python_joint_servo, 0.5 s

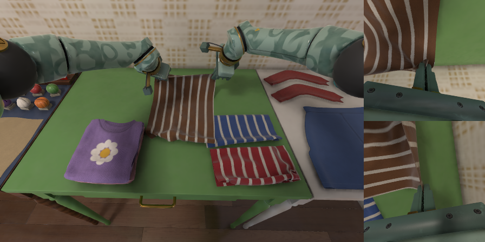R joints 105 13 -118 49 -89 53 -69, 738 -131 907, 44 17 -88, 90 -4 44, 2. L joints 104 12 -116 61 -121 51 -148, 735 91 904, 62 -7 -78, 29 95 14, 2. Torso joints 275. Base. Head 0 50. Camera 170 0 1305, 64 0 -77, 0 -100 0
right.servo_j([1.826, 0.227, -2.057, 0.849, -1.562, 0.929, -1.203])
right.gripper.move(0.002)
left.servo_j([1.810, 0.208, -2.027, 1.062, -2.120, 0.885, -2.587])
left.gripper.move(0.002)
torso.move(0.275)
base.move(0.000, 0.000, 0.000)
head.move(0.001, 0.873)

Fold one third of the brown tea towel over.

right.servo_j([1.863, 0.306, -2.156, 1.151, -1.739, 0.791, -0.848])
right.gripper.move(0.001)
left.servo_j([1.805, 0.272, -2.064, 1.231, -2.194, 0.902, -2.462])
left.gripper.move(0.000)
